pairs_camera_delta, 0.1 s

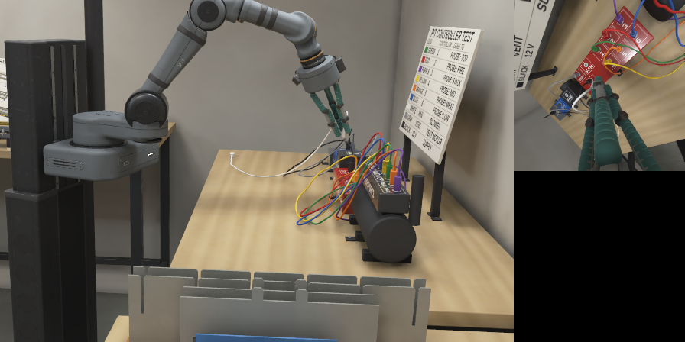R 230 -114 1744, 41 83 38, -9 45 -89, 16. Base. Camera 1347, 3 -97 -23

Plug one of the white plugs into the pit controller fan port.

position x=+37 y=+22 z=+34 rotation rx=+1.9 ry=+1.4 rz=-1.4 grip=-16 | base forward=+0 left=+0 turn_left=+0.0
